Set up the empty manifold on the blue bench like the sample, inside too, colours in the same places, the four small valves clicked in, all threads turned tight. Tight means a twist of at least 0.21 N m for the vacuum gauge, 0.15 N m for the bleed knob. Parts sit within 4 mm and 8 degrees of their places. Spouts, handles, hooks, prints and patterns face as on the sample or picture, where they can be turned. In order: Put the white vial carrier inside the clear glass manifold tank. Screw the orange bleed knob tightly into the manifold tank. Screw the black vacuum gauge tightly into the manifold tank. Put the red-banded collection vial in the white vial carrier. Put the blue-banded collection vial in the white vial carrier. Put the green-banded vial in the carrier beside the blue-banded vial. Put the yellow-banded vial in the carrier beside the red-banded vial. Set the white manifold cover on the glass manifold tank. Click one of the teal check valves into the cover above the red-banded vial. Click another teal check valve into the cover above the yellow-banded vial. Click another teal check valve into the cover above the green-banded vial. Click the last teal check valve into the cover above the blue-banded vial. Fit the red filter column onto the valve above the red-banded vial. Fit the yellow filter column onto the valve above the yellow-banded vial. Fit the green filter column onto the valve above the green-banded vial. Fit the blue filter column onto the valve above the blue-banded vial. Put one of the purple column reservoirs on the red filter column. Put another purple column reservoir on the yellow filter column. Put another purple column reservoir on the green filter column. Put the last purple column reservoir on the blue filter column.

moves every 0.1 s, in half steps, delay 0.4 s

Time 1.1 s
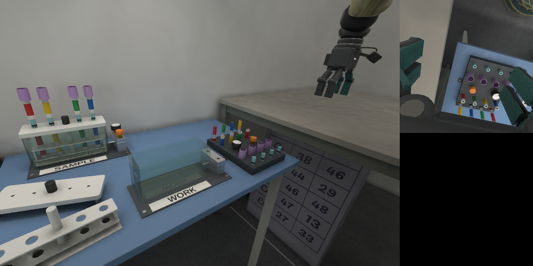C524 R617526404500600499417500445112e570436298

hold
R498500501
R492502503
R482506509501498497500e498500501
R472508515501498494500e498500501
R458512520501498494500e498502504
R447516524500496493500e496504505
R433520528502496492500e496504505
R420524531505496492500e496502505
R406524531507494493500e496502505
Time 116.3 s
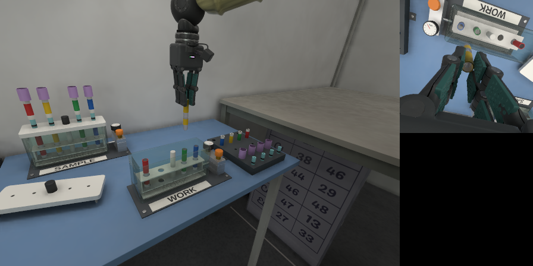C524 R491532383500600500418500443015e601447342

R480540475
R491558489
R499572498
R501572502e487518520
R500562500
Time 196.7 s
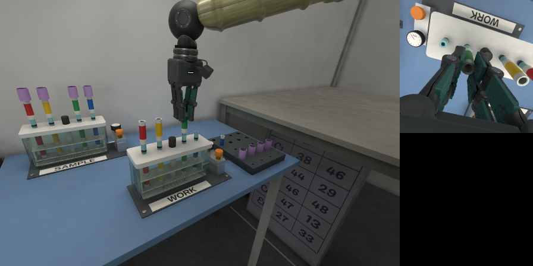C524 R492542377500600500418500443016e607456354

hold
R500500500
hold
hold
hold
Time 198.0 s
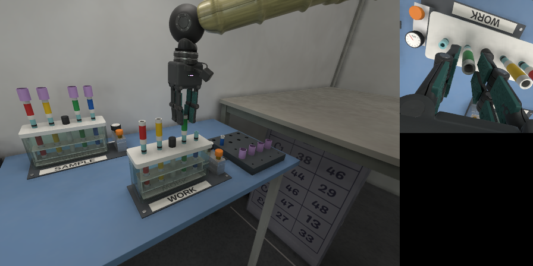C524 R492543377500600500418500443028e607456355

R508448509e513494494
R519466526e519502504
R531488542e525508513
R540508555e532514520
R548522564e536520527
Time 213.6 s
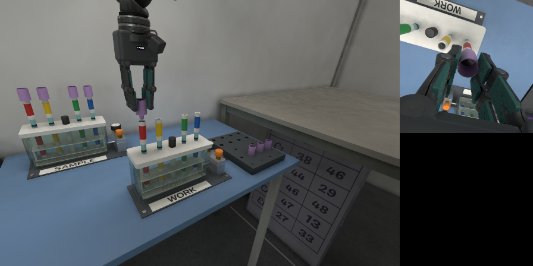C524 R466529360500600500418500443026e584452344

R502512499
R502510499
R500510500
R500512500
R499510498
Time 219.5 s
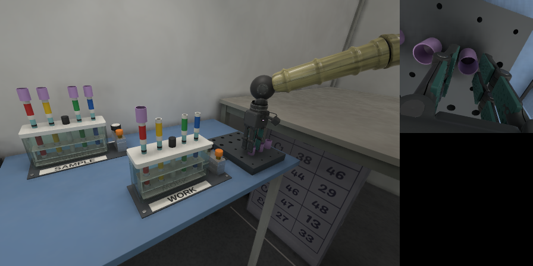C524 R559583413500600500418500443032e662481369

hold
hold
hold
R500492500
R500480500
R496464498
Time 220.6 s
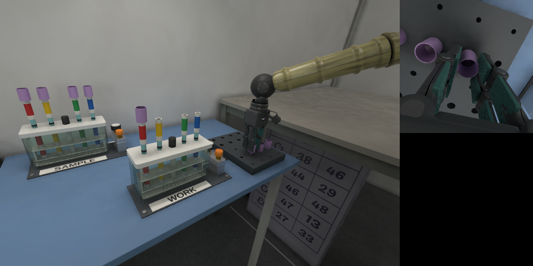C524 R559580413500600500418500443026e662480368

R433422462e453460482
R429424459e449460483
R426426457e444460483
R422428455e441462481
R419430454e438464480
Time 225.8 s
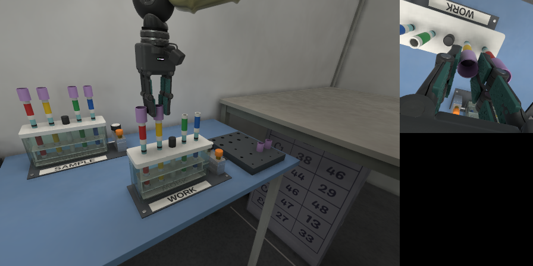C524 R476534366500600500418500443026e592453347

R500502500
hold
R499490498
R499472498
R502454499
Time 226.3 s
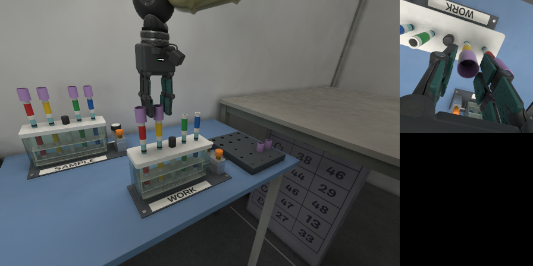C524 R476534366500600500418500443032e592453348

R506442501e509492492
R515450509e519494497
R532472520e531496504
R550490530e547498511
R564504538e558502517
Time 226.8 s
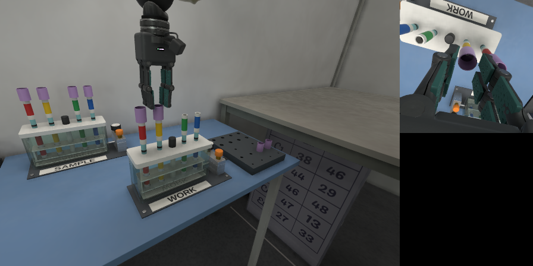C524 R476529366500600500418499443032e593452346

R574516543e567506519
R581526546e573508522
R586532550e576512523
R590536552e577516525
R591540554e577522525
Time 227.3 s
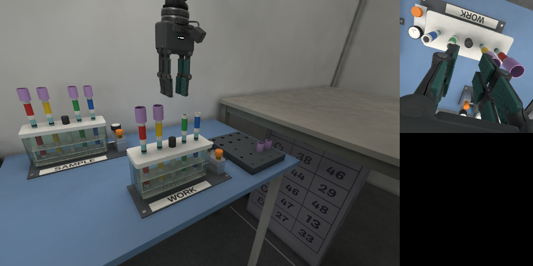C524 R488523373499600500418499443032e603451348

R590542552502500499500e578524522
R590544552e577526520
R589544550e573526518
R589546550e572530516
R589548550e572534516
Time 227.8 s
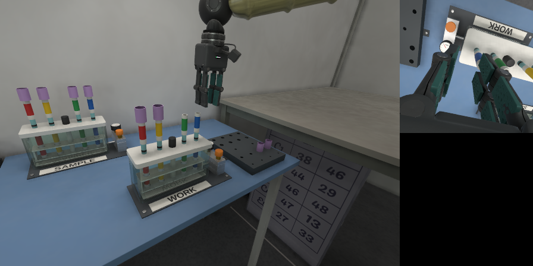C524 R512533387499600499418499443032e624455354

R587548551e569536516
R587550551e568536514
R586552550e565538513
R584554546e561540511
R578554545e558540509
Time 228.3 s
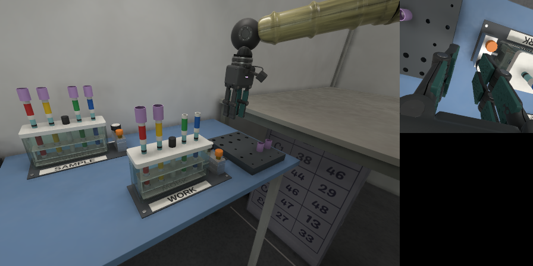C524 R536546401499600500418499443032e645463360

R573554544e550540508
R564556538e543536508
R553556531e534534509
R537554521e524528511
R525554513e512522511
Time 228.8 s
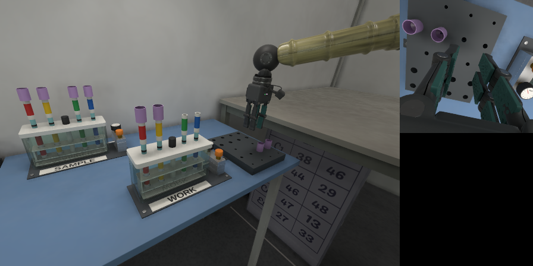C524 R559560414499600500418499443032e663474363

R510552505e503518512
R503550501e496516512
R500542500e495510510
R499528498e495508508
R499514498
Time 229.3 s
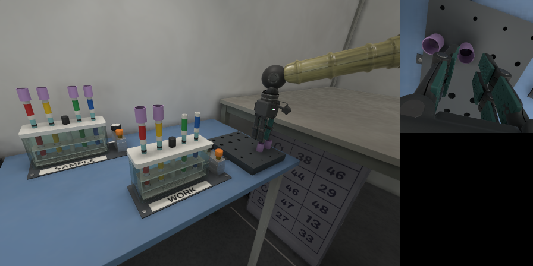C524 R570576420500600500418499443032e672483366

hold
hold
hold
R499500498500500500468
hold
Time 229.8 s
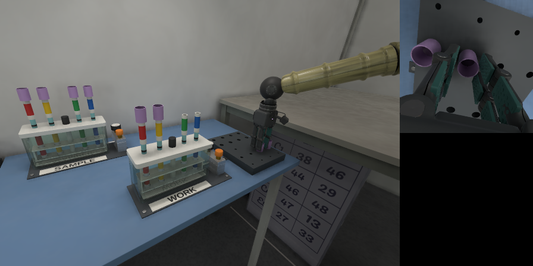C524 R571584420500600500418500443032e671486368

hold
hold
R499492498
R499482498
R496460498
R492434495e500480486
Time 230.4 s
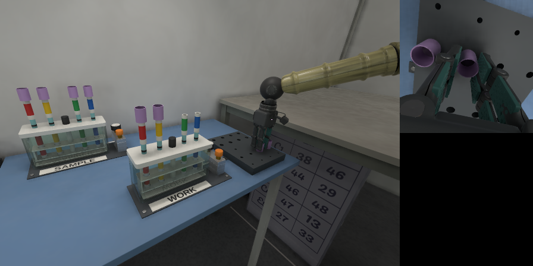C524 R571584420500600500418500443026e671486368

R475418487e490470485
R451414472e470460486
R430420461e452454488
R423428457e443454489
R419432454e440454488
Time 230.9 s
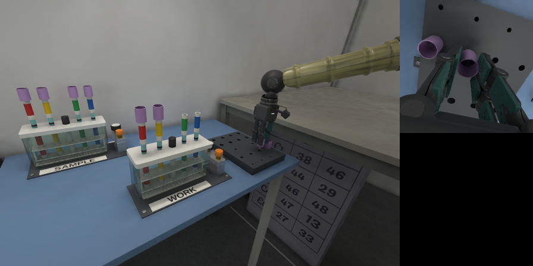C524 R570576420500600500418500443026e671483366

R416434454e438458487
R416436454e438460487
R416438454e437462486
R416438454e435462484
R418438453e434466482
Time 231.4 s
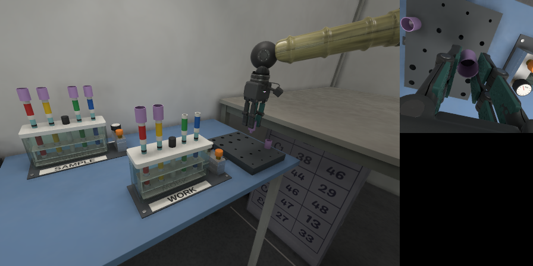C524 R552555410500600500418500443026e659471362

R417438451e432468482
R415440452e429470481
R412444451e426470480
R411450450e425474479
R410462448e422480481
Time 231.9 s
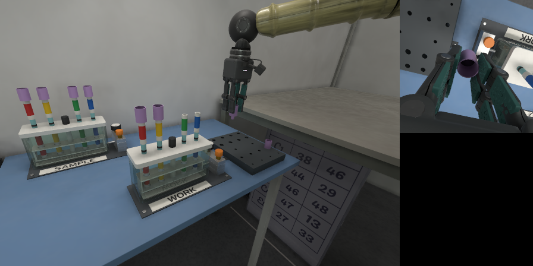C524 R530538398500600500418500443026e641460358

R409480449e420486482
R417504455e427492489
R438522466e445500495
R463530479
R485526491
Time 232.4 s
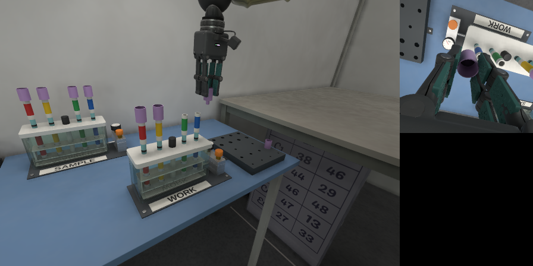C524 R509524386500600500418500443026e621453352

R498514497
R502506499
hold
hold
hold
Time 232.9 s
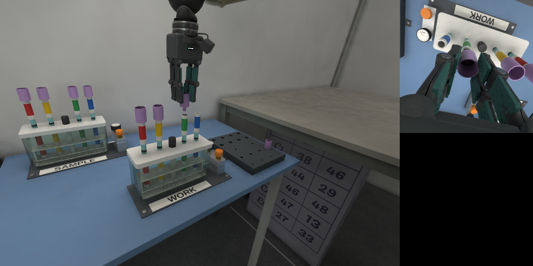C524 R492528377500600500418500443026e607452350

R500500500
R503504501
R503508501
R502510499
R500512500
R500512500
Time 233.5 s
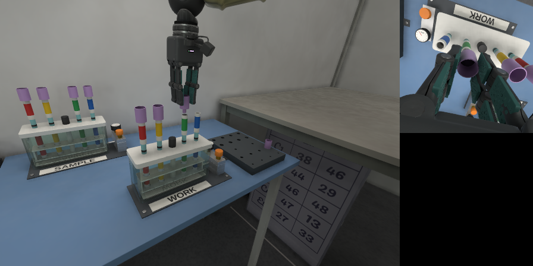C524 R492529377500600500418500443026e608452351

R500510500
R500512500
R499514498
R499514498
R500510500
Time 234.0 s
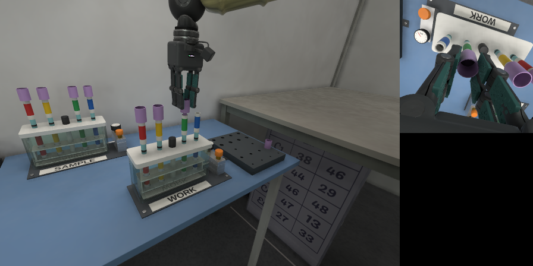C524 R492532377500600500418500443026e608453351

R500506500
hold
hold
R499510498
R499514498
R497518499
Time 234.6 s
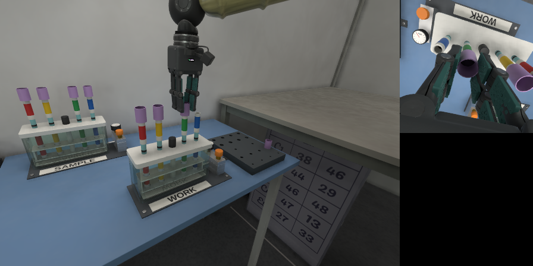C524 R492534377500600500418500443026e607453351

R497522499
Re499510513
R498520501
R500512500
R499504498
R499502498
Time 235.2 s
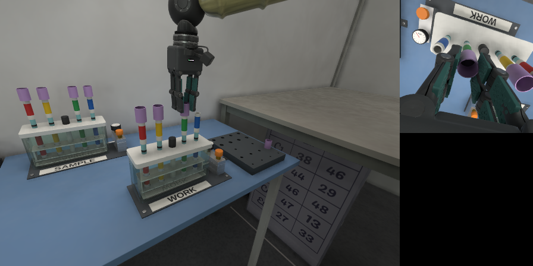C524 R492534377500600501418500443026e607453351

hold
hold
R499502498500500500510
R499502498500500500506
hold
hold
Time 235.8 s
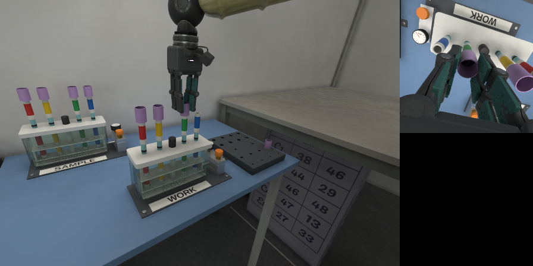C524 R492534377500600500418500443026e607453352

R502490499
R500470500
R500454500
R503446501
R517450508e518496495
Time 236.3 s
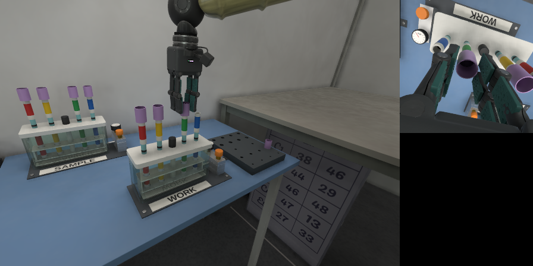C524 R492534377500600501418500443032e607453352

R533468519
R553490531
R568506540
R581518546e571516522
R589528550e577522525
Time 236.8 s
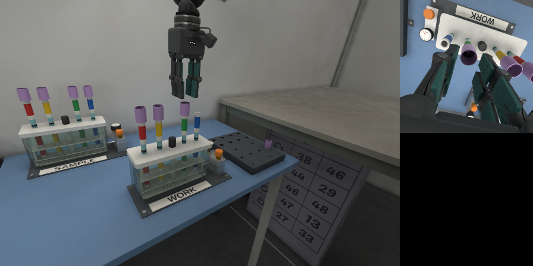C524 R494523377500600501418500443032e610451349

R591536554e578524522
R590538552e577526520
R589540550e576530518
R591544551e573532515
R590546552e571534514
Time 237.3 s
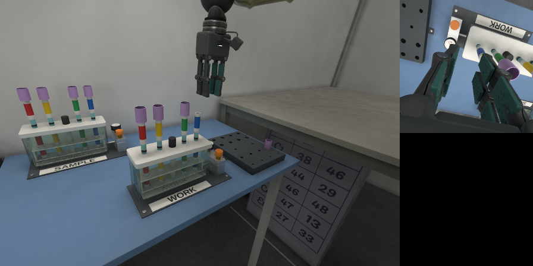C524 R513525389500600500418500443032e627454354

R587546551e568534514
R588548549e567536512
R589550550e567540512
R586552550e563542510
R586554550e560544509
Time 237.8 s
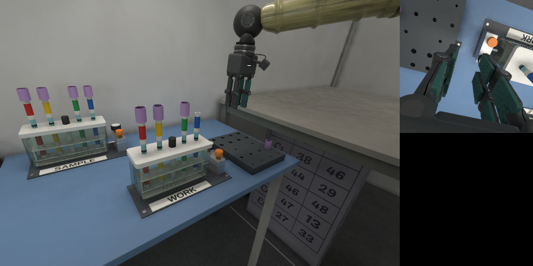C524 R537537403499600500418499443032e648463358

R582556547e558544509
R579558547e555544508
R572562542e548544508
R563566536e540542508
R548566527e530538510
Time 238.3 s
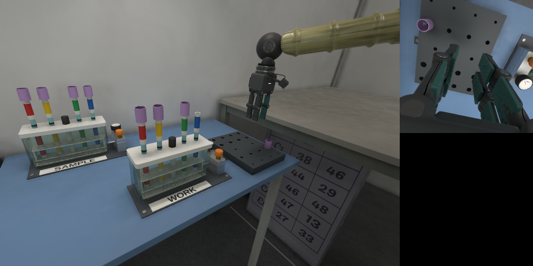C524 R561552416499600500418499443032e666474362

R530566517e516530511
R514564508e506524513
R506560501e499518513
R502548499e498514511
R499532498
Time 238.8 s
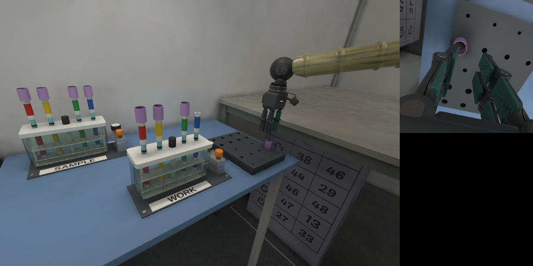C524 R580569427499600500418499443032e679486364

R497516499
R499504498
hold
hold
hold
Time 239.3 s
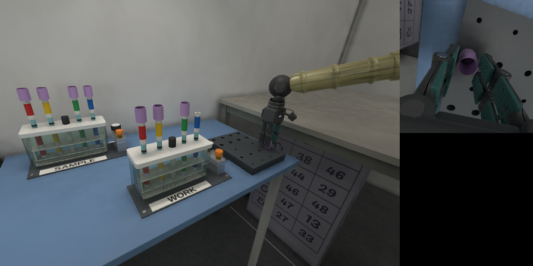C524 R582584428500600500418500443032e679491367

R497500499500500500468
hold
R500498500
hold
R499492498
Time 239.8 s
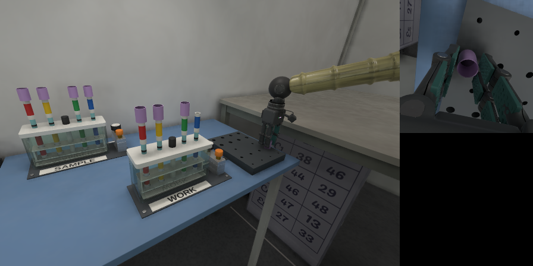C524 R582584428500600500418500443032e679491367

R499482498
R496464498
R492444495e500484488
R477430486e491476489
R454422472e472462489
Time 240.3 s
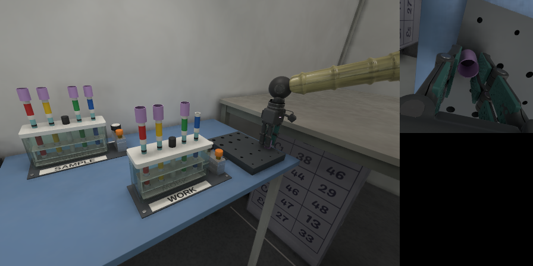C524 R582584428500600500418500443026e679491367

R432422460e456450490
R422428455e448450493
R418434453e444452493
R415440452e441456492
R415442452e438458492
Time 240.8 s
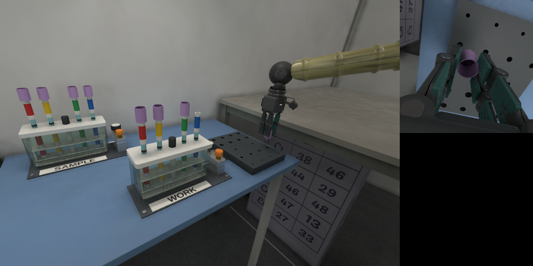C524 R577569425500600500418500443026e677485364

R414442450e435458491
R414444450e434460490
R411446450e431462489
R411448450e430464487
R411448450e429464486
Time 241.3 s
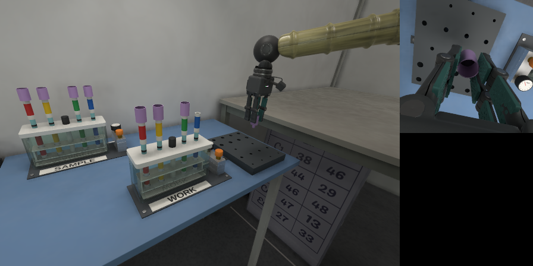C524 R555551413500600500418500443026e661472362

R411448450e428468484
R411448450e427470482
R411452450e425472483
R410456448e424474482
R418468453498500501500e430482483
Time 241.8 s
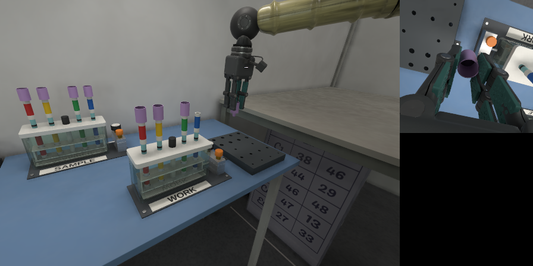C524 R531536400500600500418500443026e642461358

R433484462e442490487
R459502476e464496495
R482518490e485502502
R496526498e495506508
R500524500
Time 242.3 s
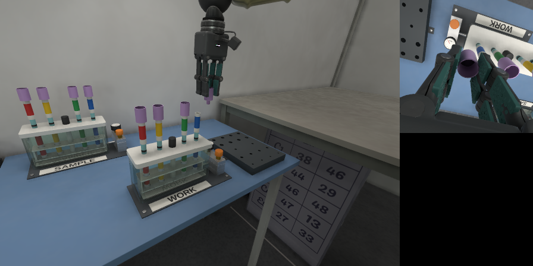C524 R507524386500600500418500443026e621453353

R500516500
hold
hold
hold
R500502500
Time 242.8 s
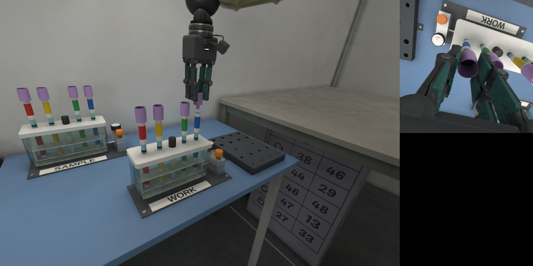C524 R501528383500600500418500443026e616454353

R503506501
R503508501
R501510502
R500510500
R499510498
R500510500
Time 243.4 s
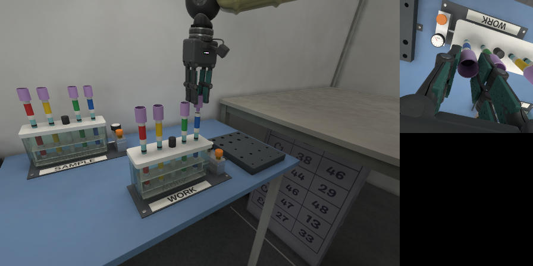C524 R502530383500600500418500443026e616454353

R500512500
R500512500
R500512500
R500510500
hold
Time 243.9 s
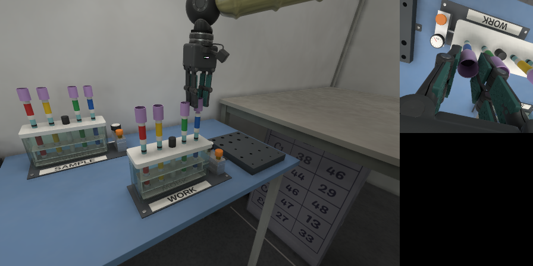C524 R502532383500600500418500443026e616454354

hold
R499508498
R499514498
R499516498
R498520501
hold
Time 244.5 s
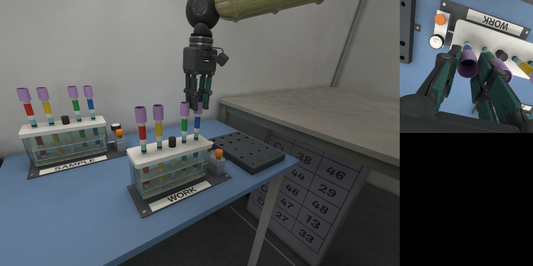C524 R502534383500600500418499443026e616455354

R498518501e501508509
R500510500e503506508
R501504497
R501502497
hold
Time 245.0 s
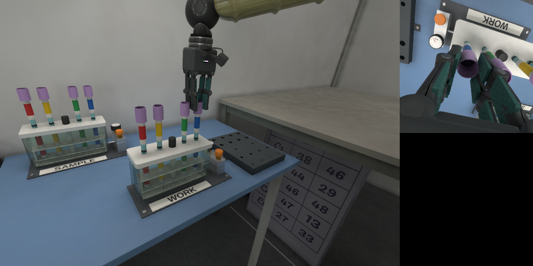C524 R502534383500600500418500443026e616455354

hold
R500500500500500500500
hold
hold
hold
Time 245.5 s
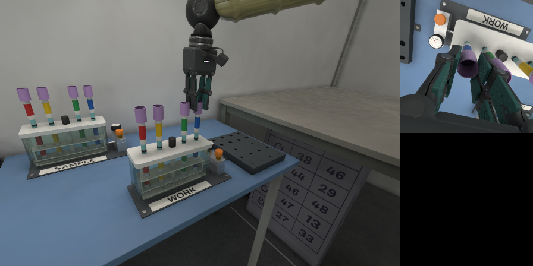C524 R502534383500600500418500443026e616455355

R499500498500500500510
R499500498500500500505
hold
R500490500
R499474498
R501450494
R505426492e507486481
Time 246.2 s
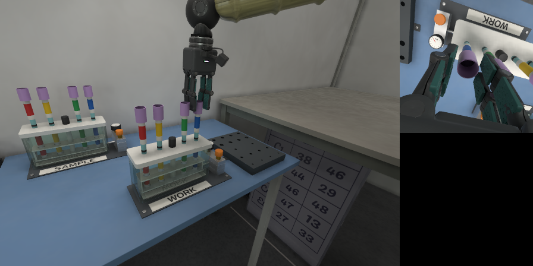C524 R502534383499600500418500443032e616455355

R516418476e520482476
R530426455499500498500e535476469
R544444439e547474466
R548462430e556476465
R545478433e552482470
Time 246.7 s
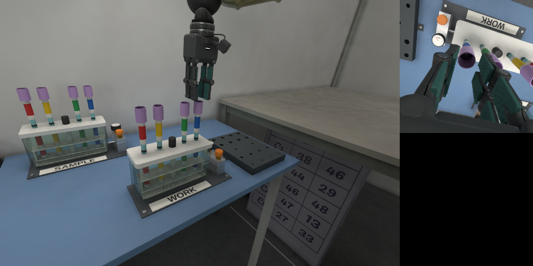C524 R502524382499600500418500443031e617452352

R539486442e546488476
R528494458e531492482
R516496473e520496490
R507498489
R502500496
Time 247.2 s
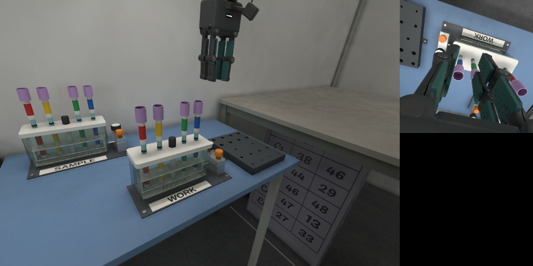C524 R513510367500600500418500443031e630446343

hold
hold
hold
hold
hold
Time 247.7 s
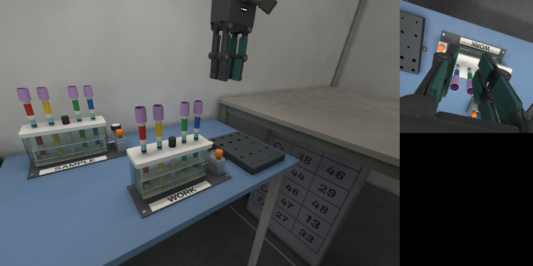C524 R517509360500600500418500443031e635445340

hold
hold
hold
hold
hold
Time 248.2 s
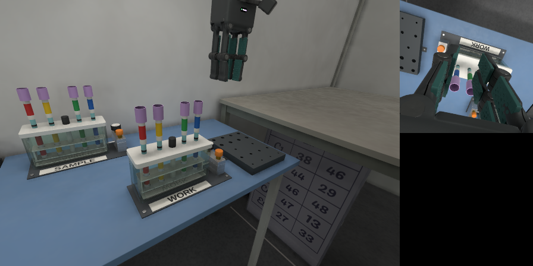C524 R517509360500600500418500443031e635445340

hold
hold
hold
hold
hold
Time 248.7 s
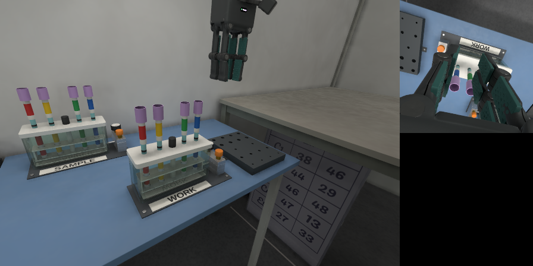C524 R517509360500600500418500443031e635445340

done
